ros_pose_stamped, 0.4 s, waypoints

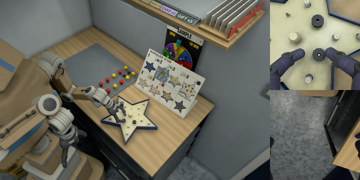R 346 -20 318, 0 0 -100, 0 100 0, 126, tips 0 -74 146, 0 74 147. L 389 343 65, 52 15 -84, 28 -96 0, 32, tips 0 24 146, 0 -24 147. Base. Camera 718 -253 1158, -25 58 -77, 91 41 1
right_pose: {position: {x: 0.3465, y: -0.0204, z: 0.3180}, orientation: {x: 0.000, y: -1.000, z: 0.001, w: 0.001}}
right_gripper: {position: 0.1261}
right_thumb: {thumb_x: 0.0000, thumb_y: -0.0744, thumb_z: 0.1461}
right_index: {index_x: 0.0000, index_y: 0.0736, index_z: 0.1467}
left_pose: {position: {x: 0.3893, y: 0.3427, z: 0.0655}, orientation: {x: -0.949, y: -0.137, z: -0.281, w: 0.039}}
left_gripper: {position: 0.0317}
left_thumb: {thumb_x: 0.0000, thumb_y: 0.0244, thumb_z: 0.1462}
left_index: {index_x: 0.0000, index_y: -0.0239, index_z: 0.1472}
base: {forward: 0.0000, left: 0.0000, turn_left: 0.000}

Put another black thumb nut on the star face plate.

right_pose: {position: {x: 0.3469, y: -0.0208, z: 0.3179}, orientation: {x: 0.000, y: -1.000, z: 0.001, w: 0.001}}
left_pose: {position: {x: 0.3636, y: 0.4927, z: 0.0944}, orientation: {x: -0.951, y: -0.120, z: -0.281, w: 0.035}}
left_gripper: {position: 0.0322}
left_thumb: {thumb_x: 0.0000, thumb_y: 0.0246, thumb_z: 0.1462}
left_index: {index_x: 0.0000, index_y: -0.0243, index_z: 0.1471}
base: {forward: -0.0001, left: 0.0002, turn_left: 0.000}
